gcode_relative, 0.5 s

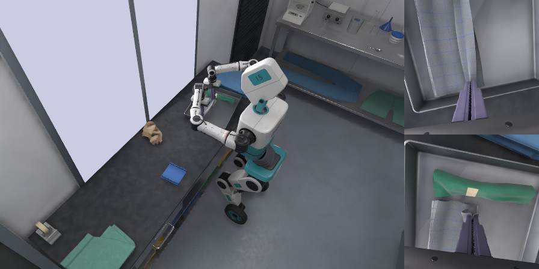R 533 -212 59, -14 -3 -99, -97 -20 15, 2. L 492 4 63, -14 -2 -99, -97 -20 14, 2. Base. Camera -290 1231 1639, 33 -53 -78, -81 -58 6

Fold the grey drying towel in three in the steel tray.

T1 G91 G1 X11.6 Y2.5 Z-20.0 A0.0 B0.0 C0.0 S3.5
T2 G91 G1 X12.8 Y2.9 Z-21.4 A0.0 B0.0 C0.0 S5.0
